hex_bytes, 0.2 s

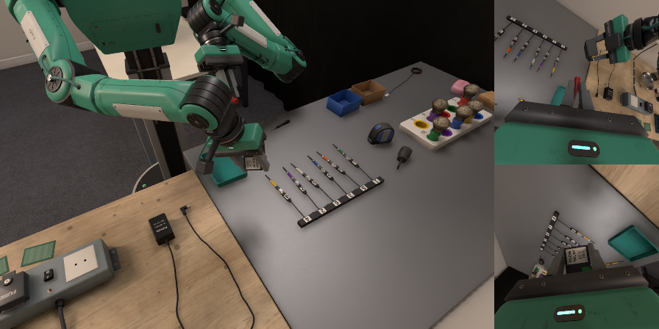R 6 464 446, 39 91 15, -89 33 30, 43. L -49 387 620, 30 66 -69, -75 -28 -60, 10. Camera 630, -2 72 70, 100 2 0

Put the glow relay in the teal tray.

7618297787FF72399DB1E89194A81583782476DFFF
